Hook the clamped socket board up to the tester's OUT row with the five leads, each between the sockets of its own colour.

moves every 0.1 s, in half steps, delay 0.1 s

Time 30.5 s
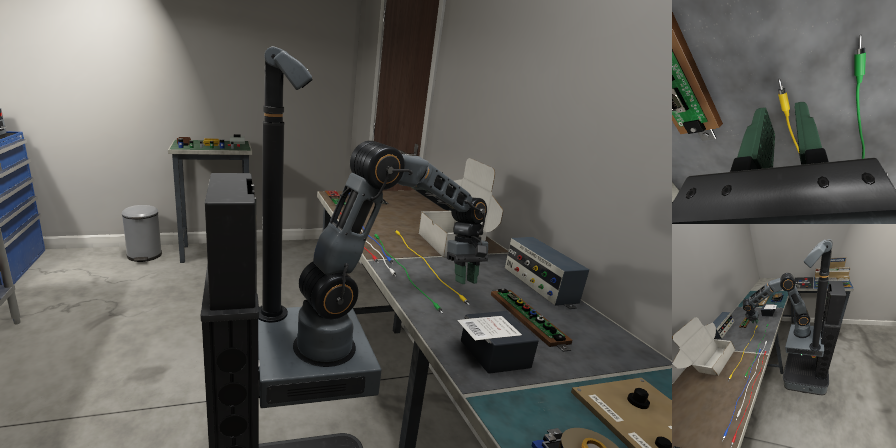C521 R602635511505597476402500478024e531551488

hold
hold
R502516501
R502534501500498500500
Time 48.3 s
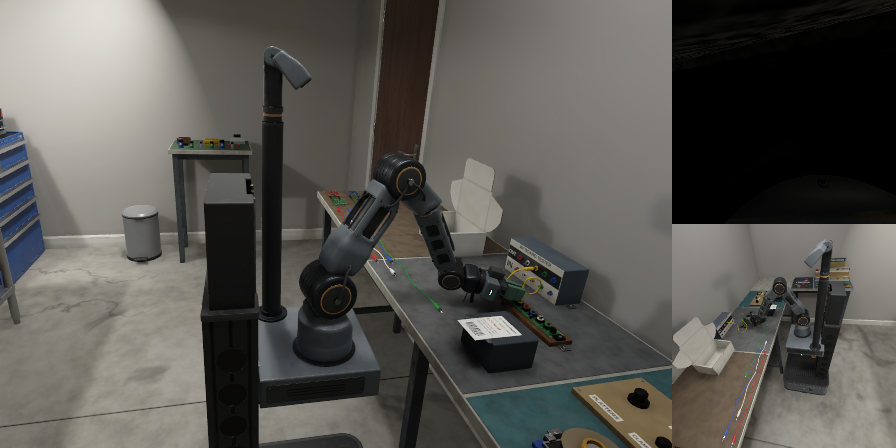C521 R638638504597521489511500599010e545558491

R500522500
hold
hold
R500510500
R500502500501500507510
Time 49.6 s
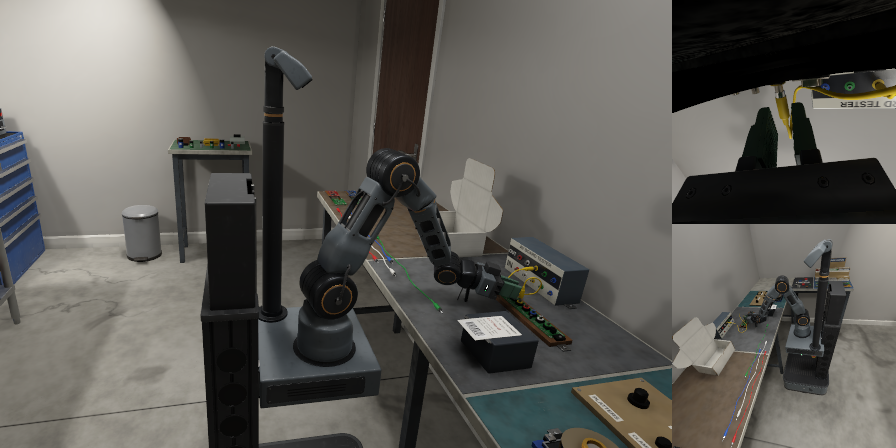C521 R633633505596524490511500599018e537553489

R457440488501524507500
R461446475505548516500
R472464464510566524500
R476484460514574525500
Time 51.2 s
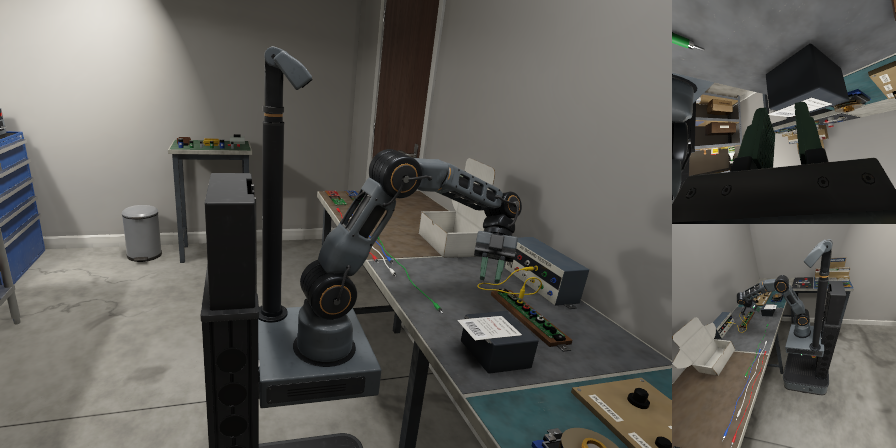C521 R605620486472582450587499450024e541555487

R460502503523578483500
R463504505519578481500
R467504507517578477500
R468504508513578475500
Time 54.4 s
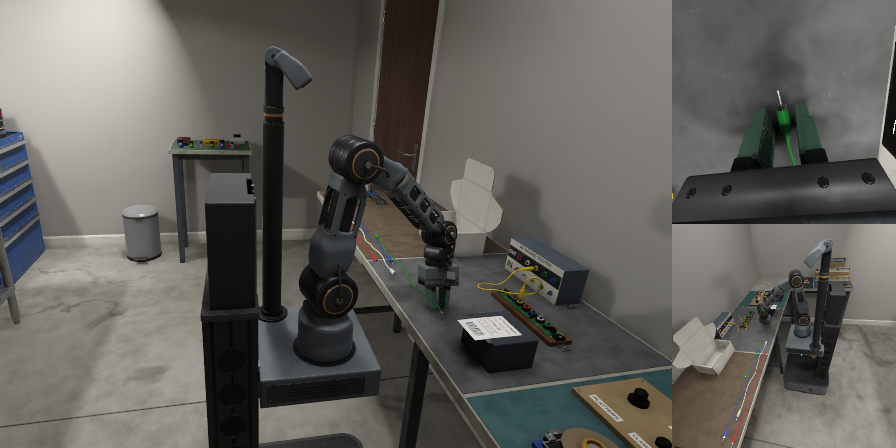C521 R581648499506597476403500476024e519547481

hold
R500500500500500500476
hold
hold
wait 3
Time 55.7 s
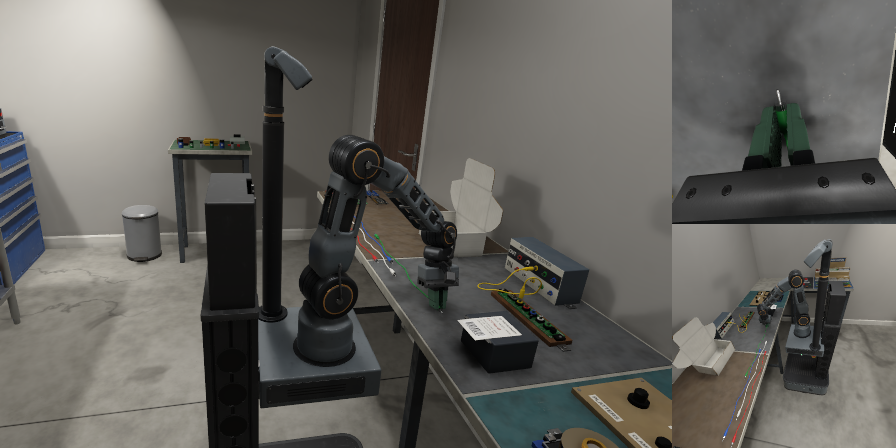C521 R581647499505597476403500476010e518547481

R526444507500482500500
R550444518500464500500
R571456524500448500500
R582468528500438500500
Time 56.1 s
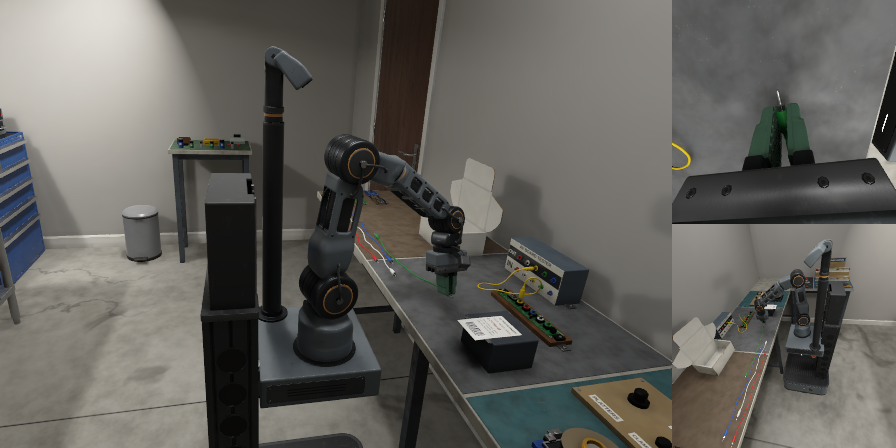C521 R590636502511597479411500455010e517547481

R590478530500434500500
R591480533500434500500
R588480534499434497500
R589482532499432497500
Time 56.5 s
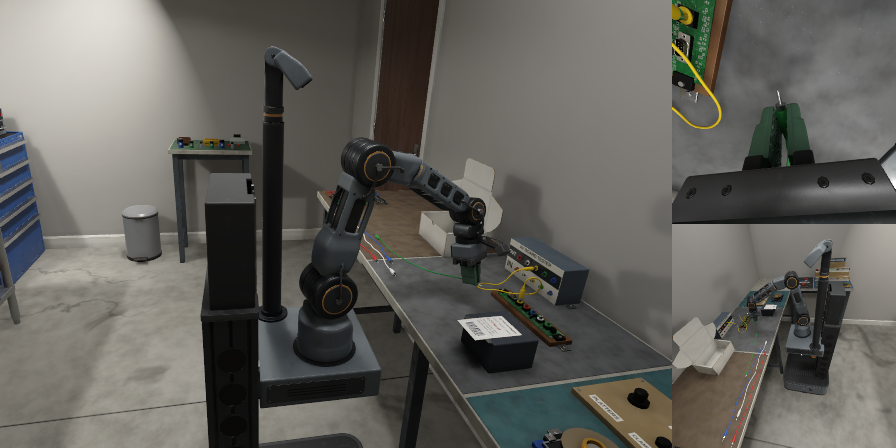C521 R609632509519597486442499419010e528549485

R589484532501434498500
R591486533500432500500
R590488535500432500500
R588490534501434498500
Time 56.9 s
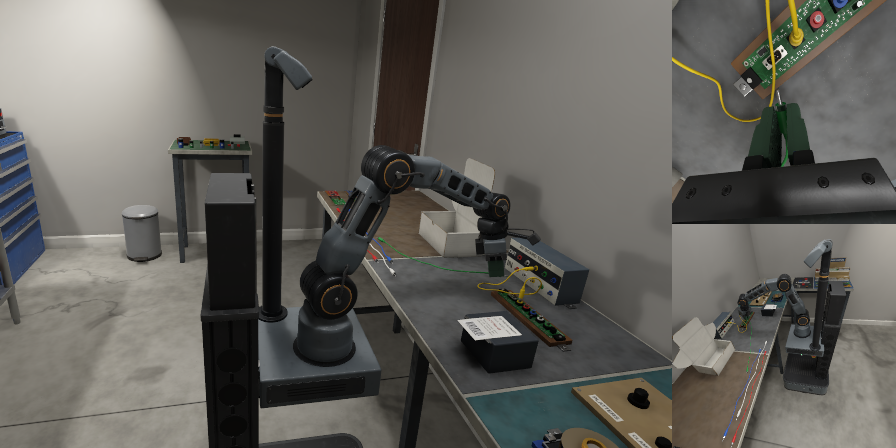C521 R628629516523597497486500401010e541555489

R583496531501442498500
R578502528498450499500
R569514524498466499500
R559522518501482498500
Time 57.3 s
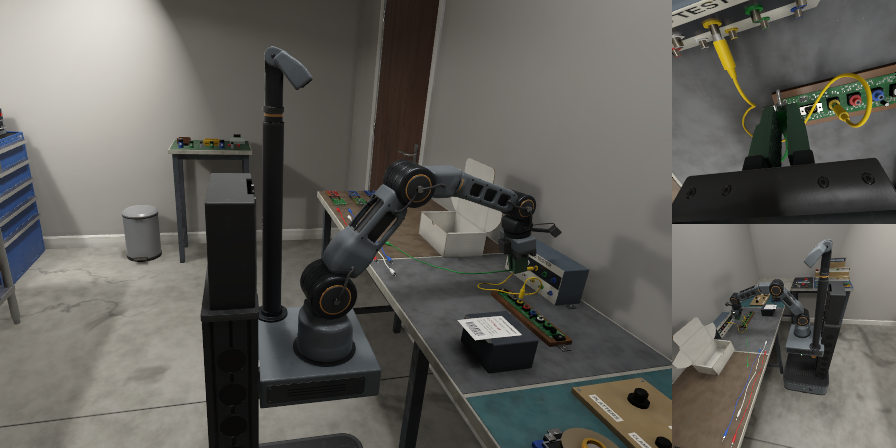C521 R644629522523597505522500402010e554564492

R545524513
R532520508
R518512505
R506504501500500500500
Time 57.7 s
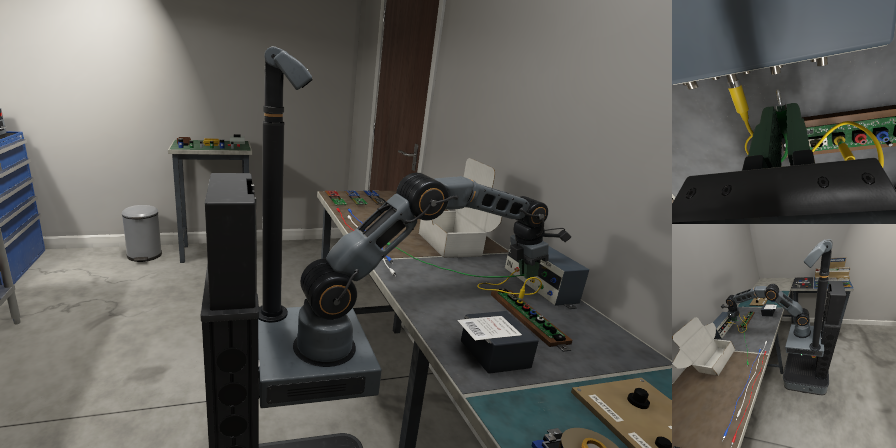C521 R651634524523597506524500403010e561570494

hold
hold
R506498501
R515498501
R517500502499500502500
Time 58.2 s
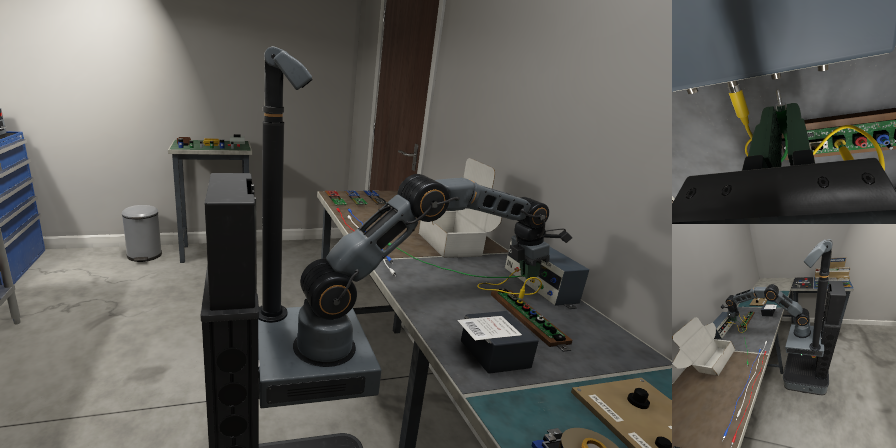C521 R652633524523597506524500403010e562571495

R511500501
R508498502
R508500502
hold
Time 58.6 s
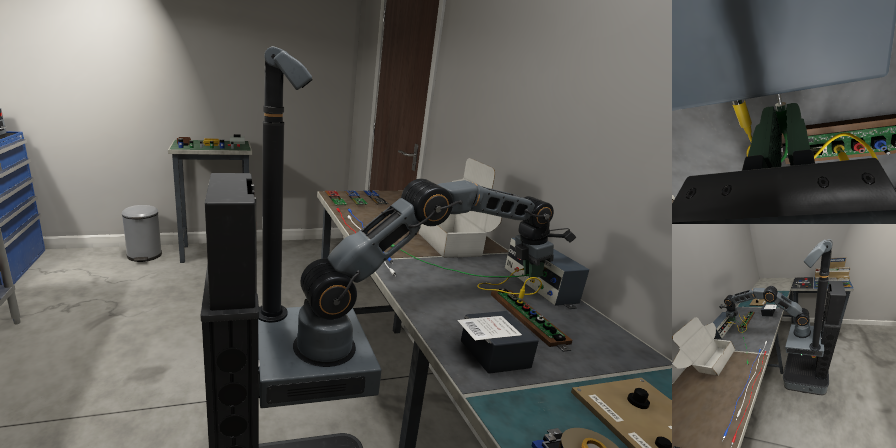C521 R655633525522597505524500403010e564574495

hold
hold
R508500502
R514500503
R518502505
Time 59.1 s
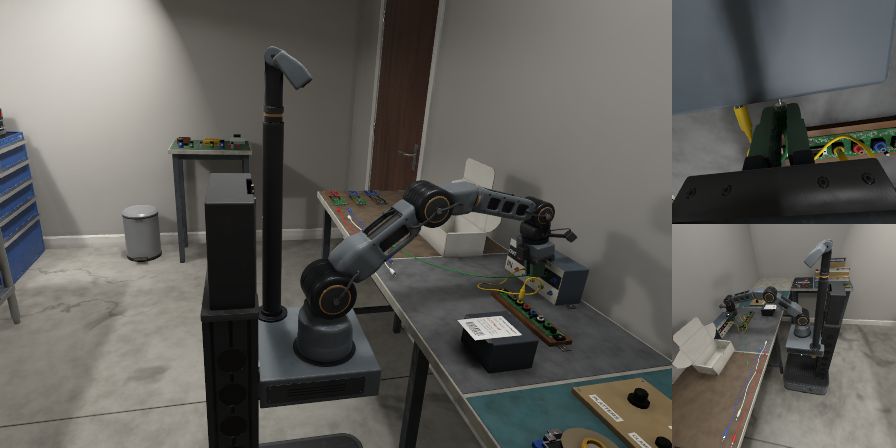C521 R656633525522597505524500403010e565575496

R518502505
R520502506
R520502506
hold
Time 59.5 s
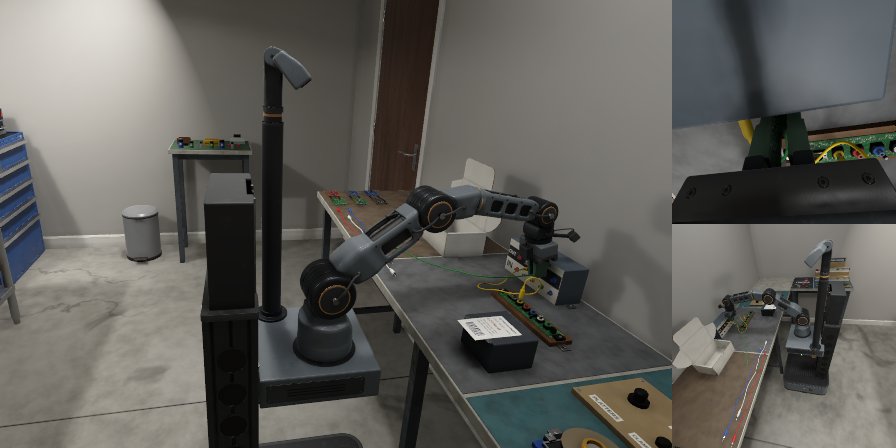C521 R657633525520598505524500403010e568579496

R520502506
hold
hold
hold
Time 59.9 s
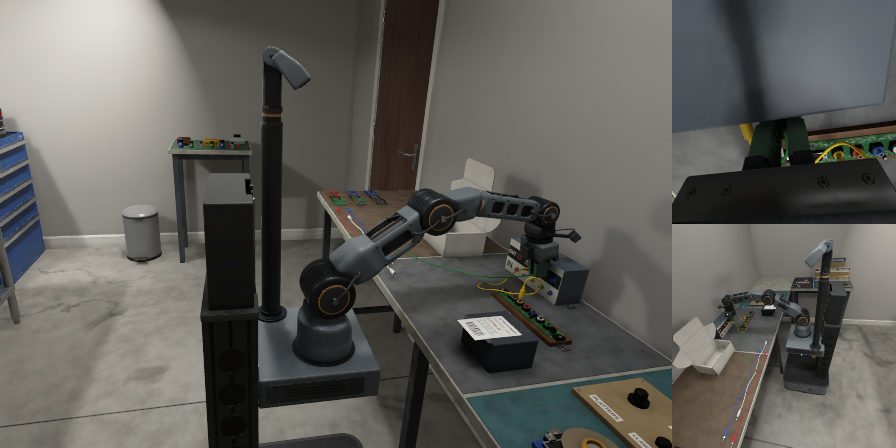C521 R658633526520598505524500403010e568580497

R508500502
R500500500501500494510
R497500501503500495508
R497500501502500496500
hold
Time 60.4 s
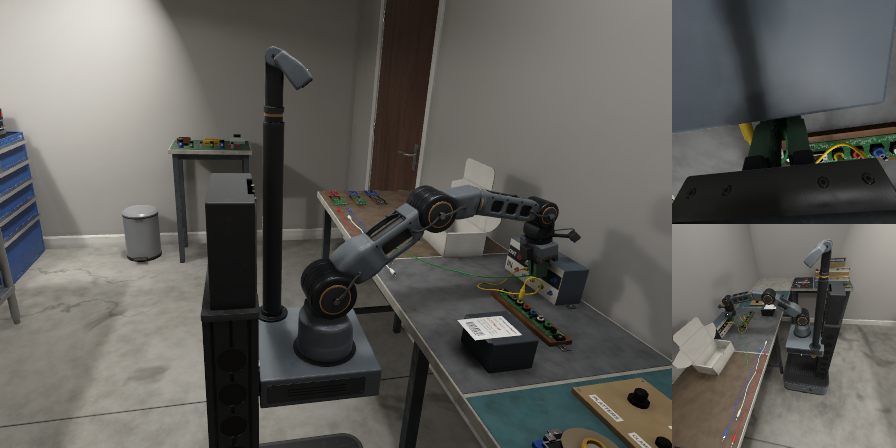C521 R658634526522597506524500403010e567577496

hold
hold
R500496500
R496482498
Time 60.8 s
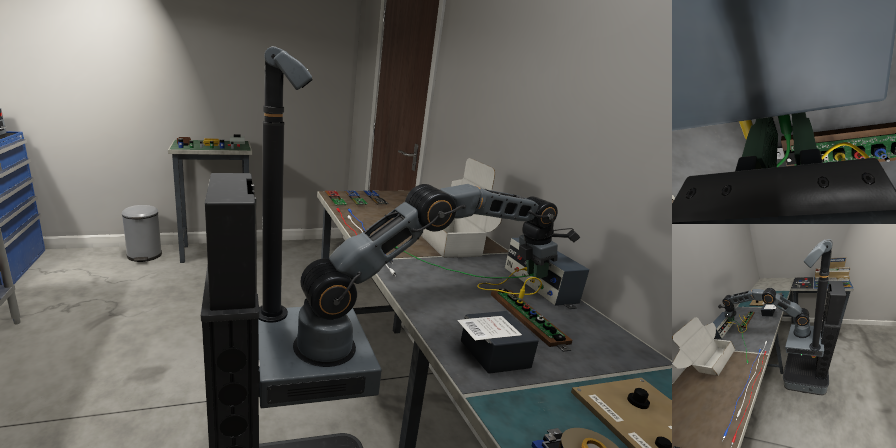C521 R658634526522597506524500403018e566577496

R488462496
R473446495500498500500
R457442500500494500506
R437458525500476500500
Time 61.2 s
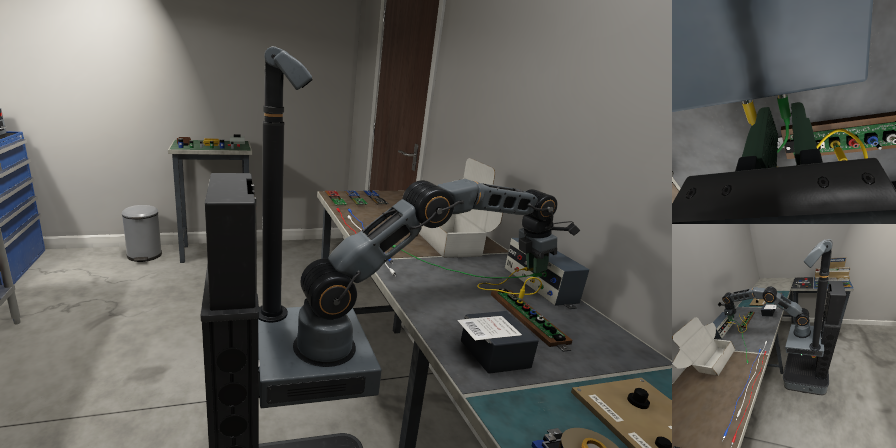C521 R654625525522597506525500403018e561570495

R421480553500458500500
R414498572499446502500
R415504574500442500500
R414508576500440500500
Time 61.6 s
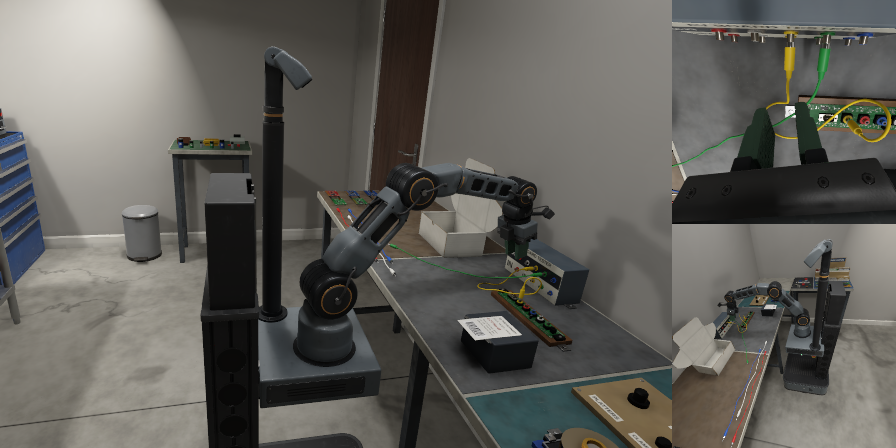C521 R638622536520597512553500415024e550562496

R413508578500442500500
R414508576500442500500
R414508576500442500500
R414508576500440500500
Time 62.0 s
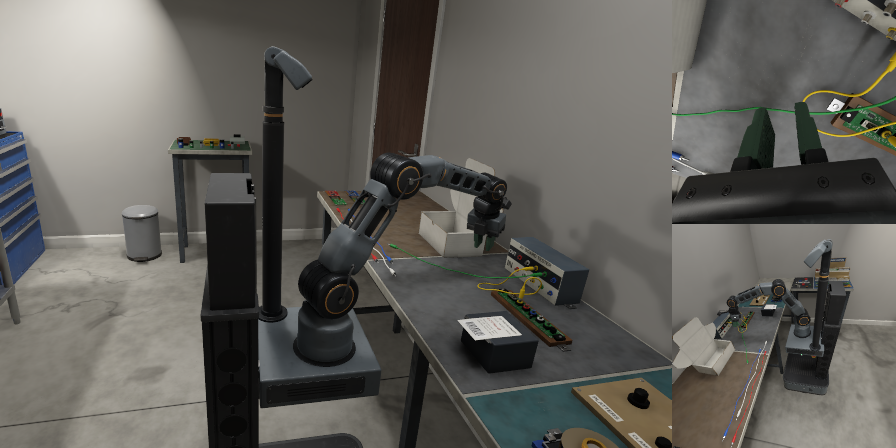C521 R620623552513597520583500445024e541558498

R413508578500440500500
R414510576499440502500
R414508576501442503500
R414508576502442501500
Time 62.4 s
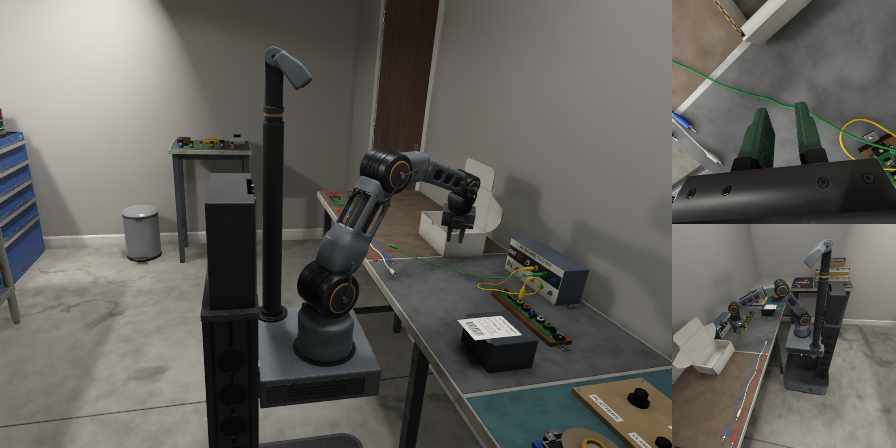C521 R602625568504597523599500485024e537557503

R413508573500442500500
R412510575500440500500
R414510576502440501500
R412508575502440501500
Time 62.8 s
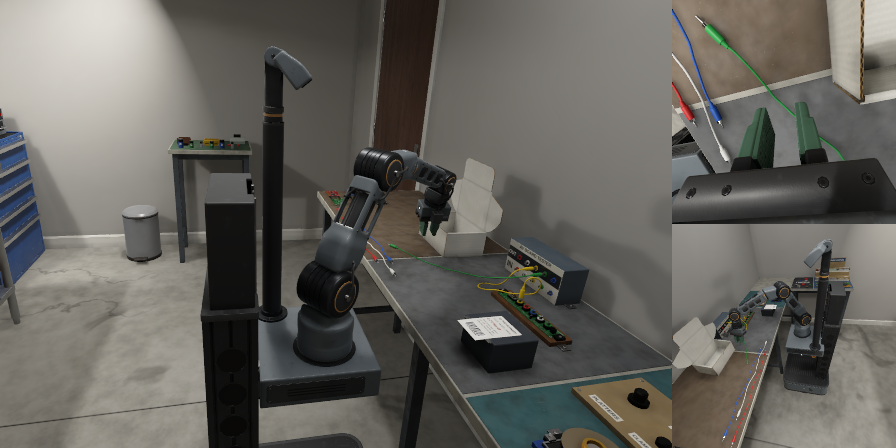C521 R583627583494597523596500527024e534559509

R414508572500444500500
R426516562500450500500
R441526550500460500500
R465532531502476501500
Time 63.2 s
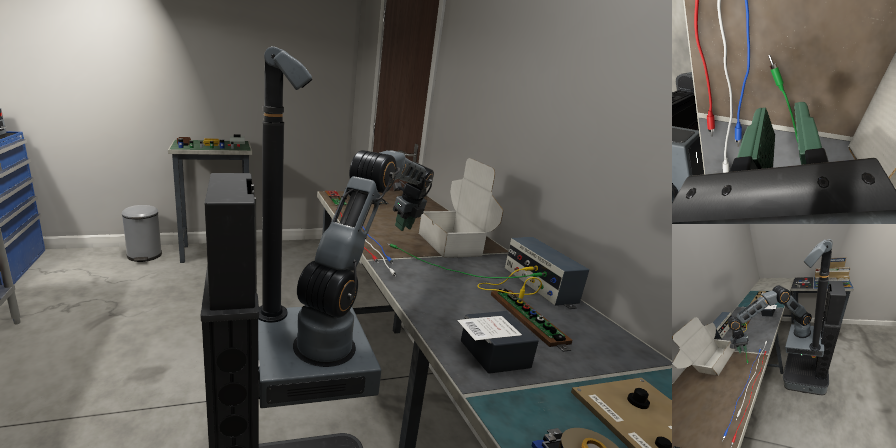C521 R567630597485597519579500562024e531563518

R486532513502490501500
R497520501
hold
R500500500
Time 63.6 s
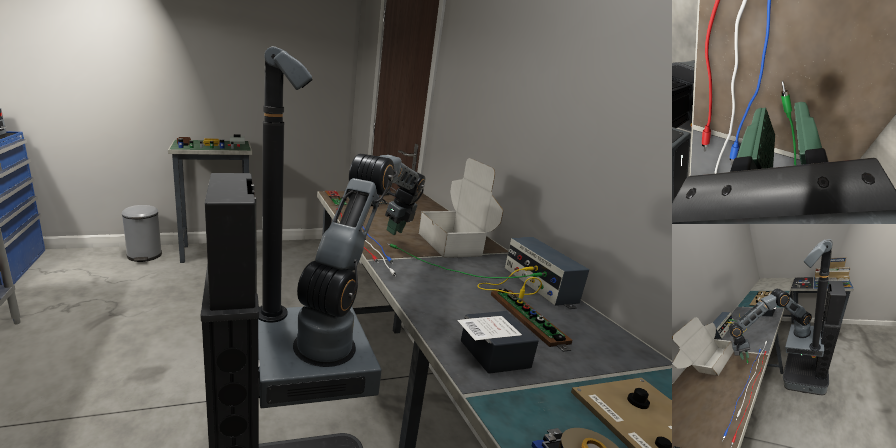C521 R564635600484597518574500568024e532564519

hold
hold
hold
R501516498
R504534497
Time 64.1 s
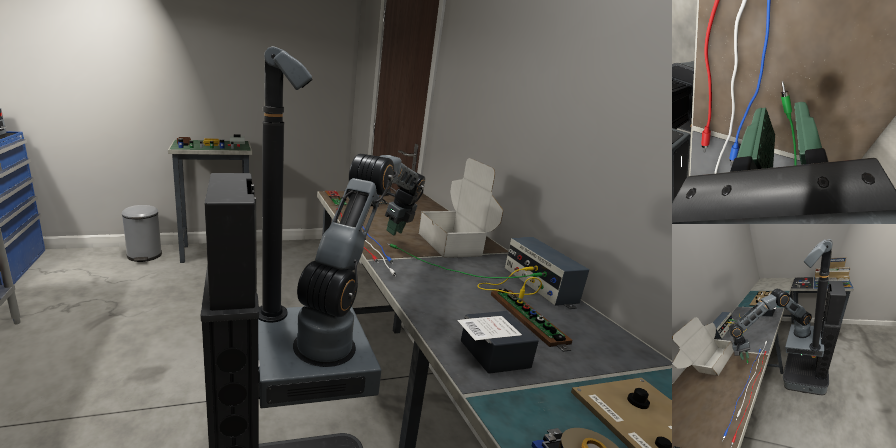C521 R564636600484597518574500567024e532564520

R504546497
R504546497500498500500
R502540496
R501528498
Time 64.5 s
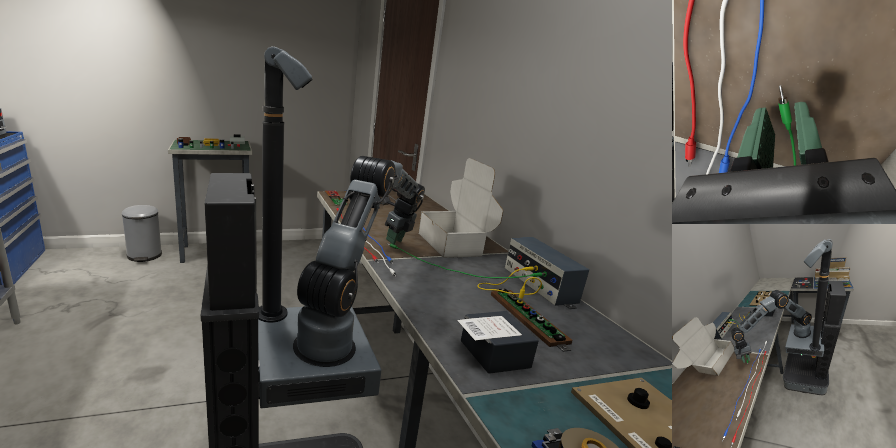C521 R564645600483597518573500568024e533566522

R500522500
R500518500
hold
hold
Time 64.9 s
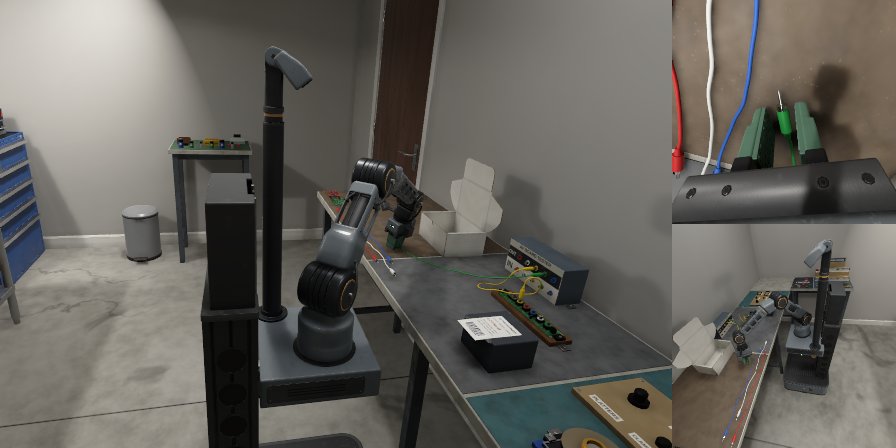C521 R564649600483597518573500568024e534567522

R500500500500500500476
hold
hold
hold
hold
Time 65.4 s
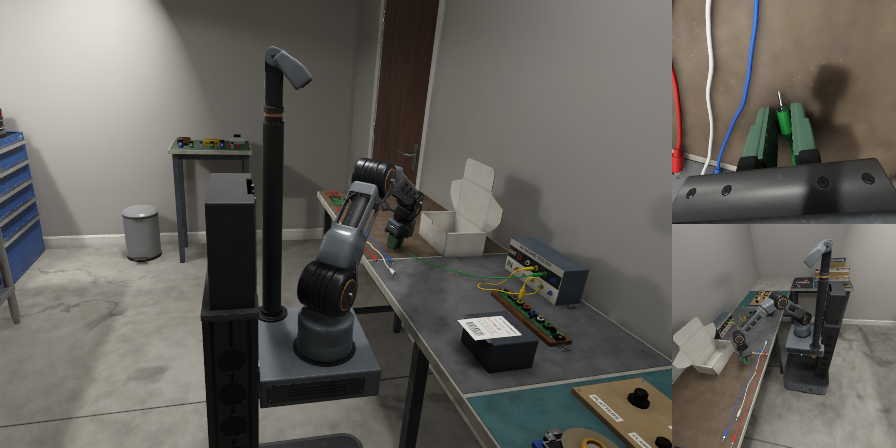C521 R564649600483597518573500568011e534567522

hold
hold
hold
R501478498
R503456495498500499500
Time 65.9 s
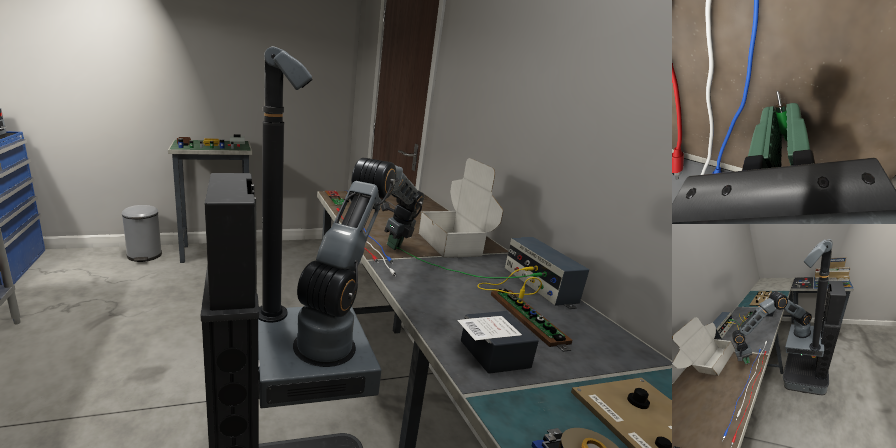C521 R564648600483597518573500568010e533567522

R512438473491498491500
R526438448483496484500
R537442422474496477500
R546452406468494471500
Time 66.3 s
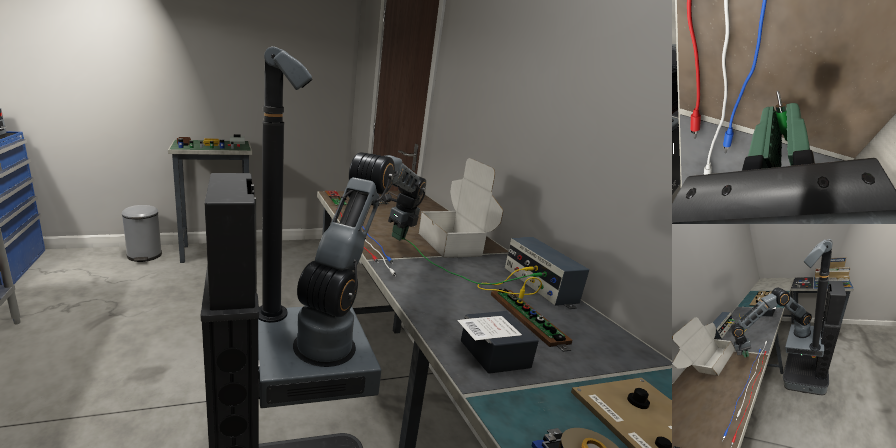C521 R569635590493599507572500570010e531561516

R550456398466492466500
R552456394466492466500
R552456394466494466500
R556456396468494467500
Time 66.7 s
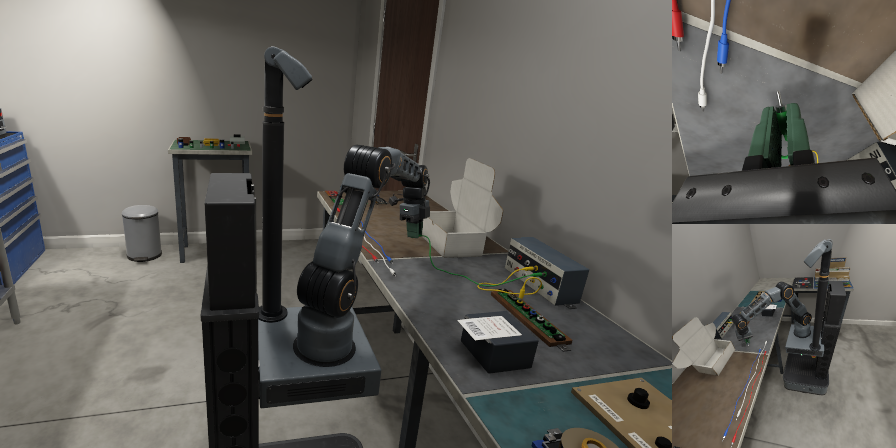C521 R579626569517597485568500573010e527555507

R561458399469492465500
R567462404471490466500
R576466409473490470500
R581470412477490472500
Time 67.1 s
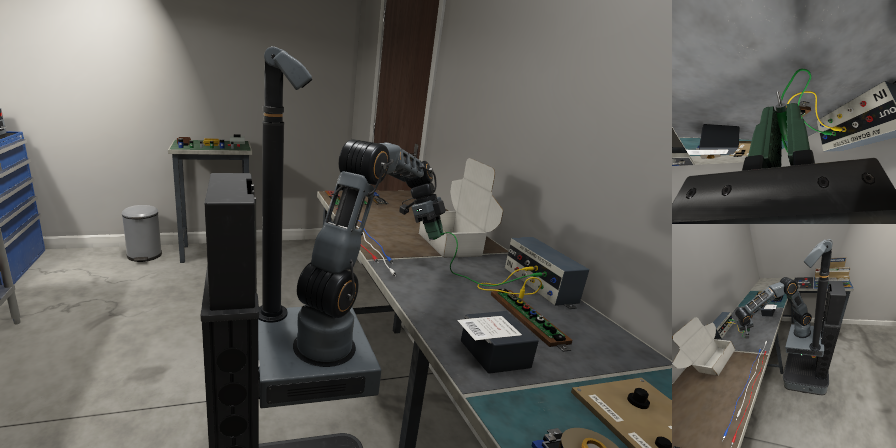C521 R593618549539586468563500578010e525552499

R586474417478490473500
R588476420480490473500
R594480426482490474500
R595482429483488477500
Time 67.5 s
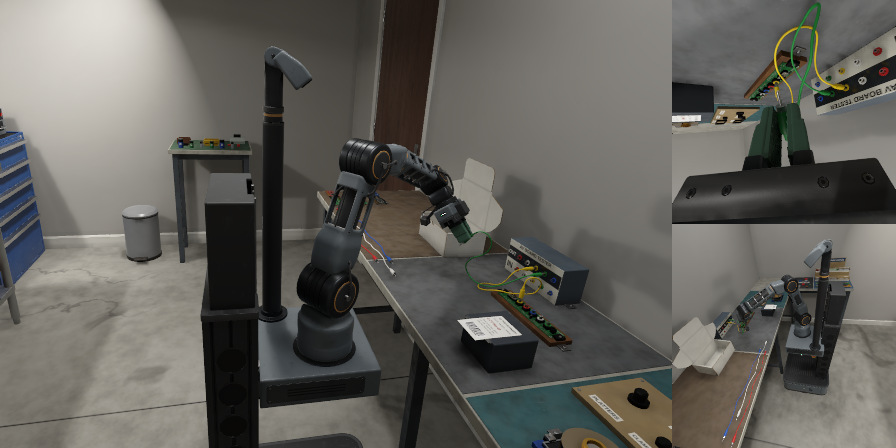C521 R611613533556573461557500582010e526551495

R598484432485488478500
R600486433486488479500
R600488433487488477500
R598490432487488477500
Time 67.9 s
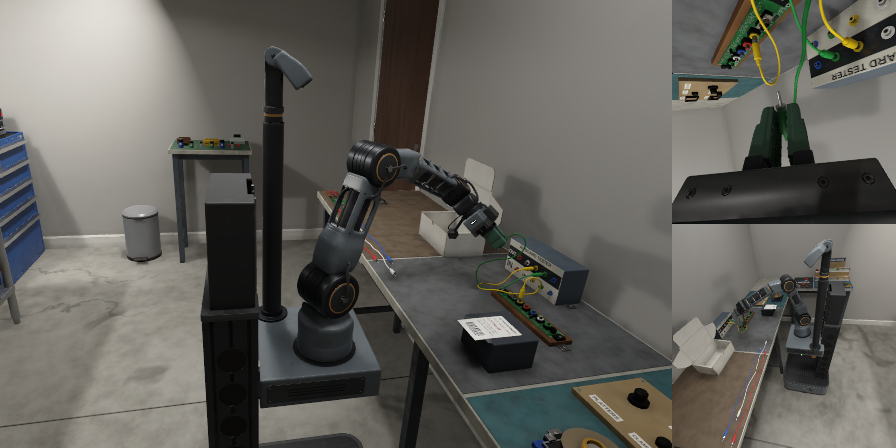C521 R631609519570559460550500586010e531552493

R593494428487488477500
R587498422487488477500
R571508414488488475500
R553520406488488475500
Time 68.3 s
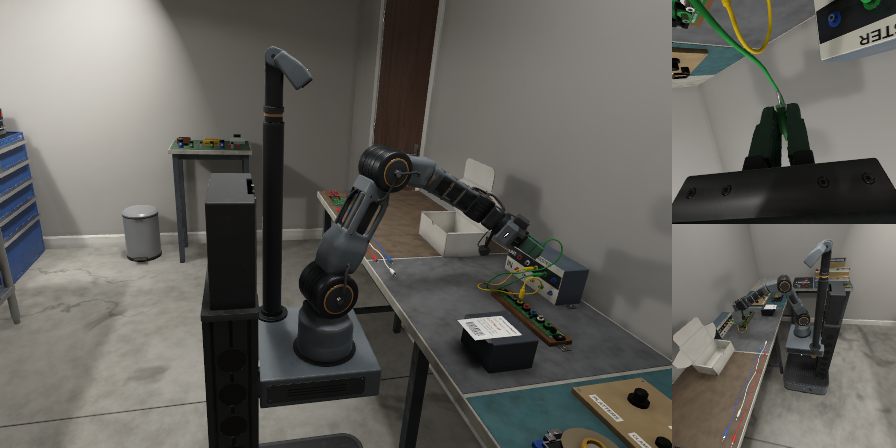C521 R649609503581543461543500590010e537553490

R520534404489488478500
R488546407492490482500
R469554418494492486500
R467558430495494488500
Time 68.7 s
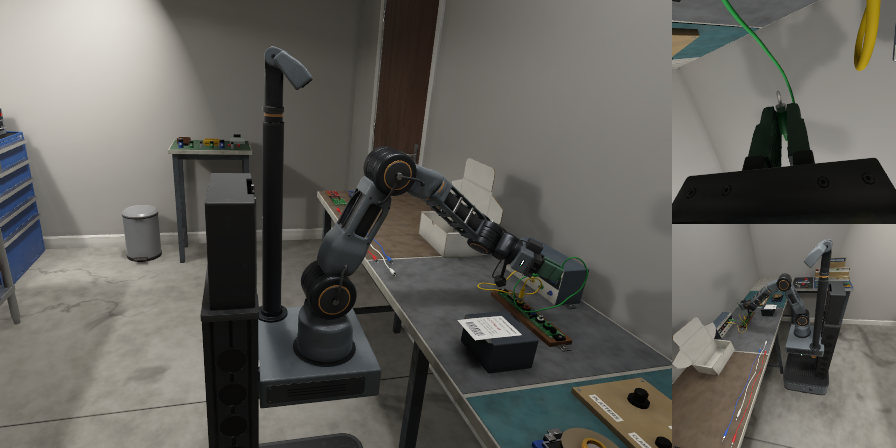C521 R649617484589530465536500593010e538553484

R476562451498496492500
R486560472498498495500
R494552490
R497540496
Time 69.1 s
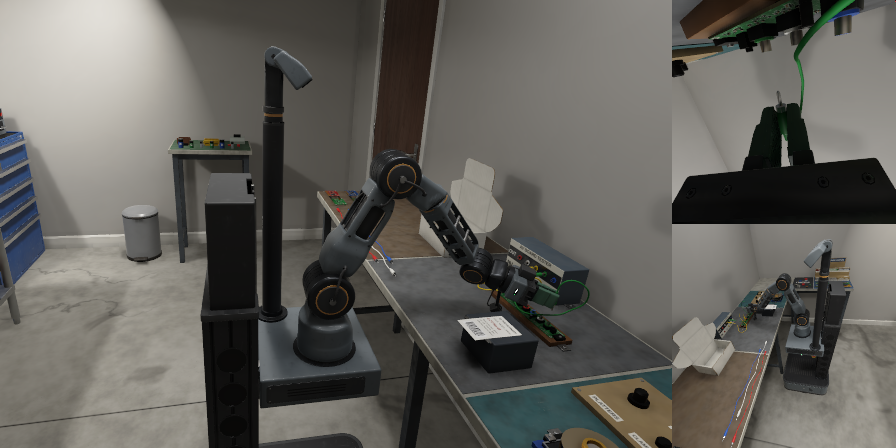C521 R645629477591525467535500594010e542555483

R500522500
hold
R500500500
hold
R500500500
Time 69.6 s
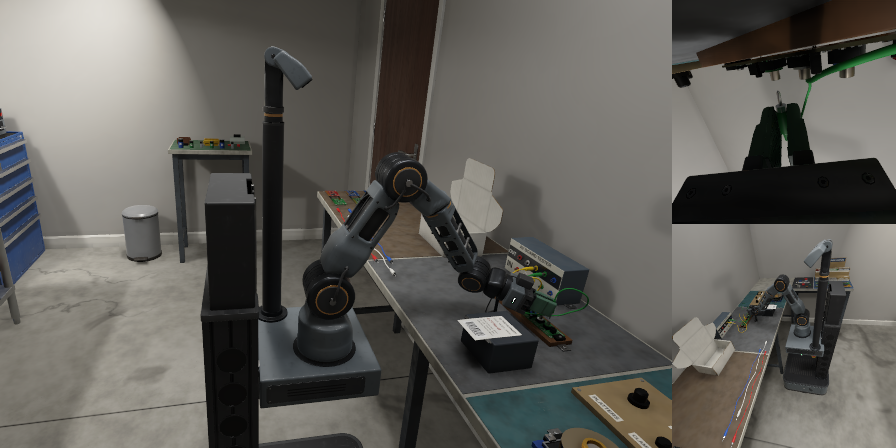C521 R645632477591525466535500594010e544556483

R500508500
R502516501499500497500
R502516501
R502510501
R500508500
